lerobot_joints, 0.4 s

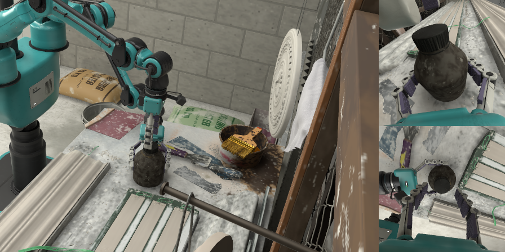R joints 12 53 105 0 90 160, 717 -327 174, 0 0 -100, 13 -99 0, 72. L joints -25 78 135 63 49 108, 721 -337 56, 30 -89 -34, -95 -32 0, 98. Torso joints 158. Camera 1082 -1419 994, -18 81 -55, 95 30 12
{"right_j1.pos": 12.2, "right_j2.pos": 53.1, "right_j3.pos": 104.8, "right_j4.pos": 0.1, "right_j5.pos": 90.0, "right_j6.pos": 160.2, "right_grip.pos": 62, "left_j1.pos": -25.2, "left_j2.pos": 77.8, "left_j3.pos": 135.4, "left_j4.pos": 63.3, "left_j5.pos": 49.3, "left_j6.pos": 107.8, "left_grip.pos": 85, "t1.pos": 157.9}

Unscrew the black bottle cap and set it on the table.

{"right_j1.pos": 12.2, "right_j2.pos": 53.3, "right_j3.pos": 105.7, "right_j4.pos": 0.1, "right_j5.pos": 90.0, "right_j6.pos": 160.1, "right_grip.pos": 62, "left_j1.pos": -25.2, "left_j2.pos": 77.8, "left_j3.pos": 135.3, "left_j4.pos": 63.2, "left_j5.pos": 49.3, "left_j6.pos": 107.8, "left_grip.pos": 76, "t1.pos": 157.9}
